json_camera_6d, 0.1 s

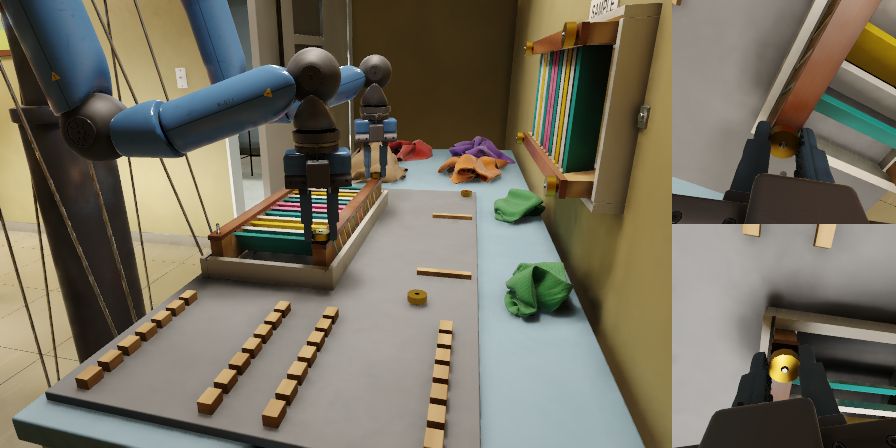R -24 11 679, 3 94 33, -100 4 -4, 27. L 94 -124 1057, 3 95 32, -100 3 2, 25. Base. Camera 328, -3 -95 -32
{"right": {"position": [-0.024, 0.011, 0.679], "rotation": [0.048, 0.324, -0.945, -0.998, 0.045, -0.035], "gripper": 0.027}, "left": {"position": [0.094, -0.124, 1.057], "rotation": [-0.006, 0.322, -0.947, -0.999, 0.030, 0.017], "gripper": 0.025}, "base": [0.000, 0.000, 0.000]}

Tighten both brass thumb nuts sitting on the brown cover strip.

{"right": {"position": [-0.024, 0.010, 0.679], "rotation": [-0.426, 0.308, -0.851, -0.904, -0.112, 0.412], "gripper": 0.000}, "left": {"position": [0.094, -0.125, 1.058], "rotation": [-0.468, 0.298, -0.832, -0.883, -0.123, 0.452], "gripper": 0.000}, "base": [0.000, 0.000, 0.000]}
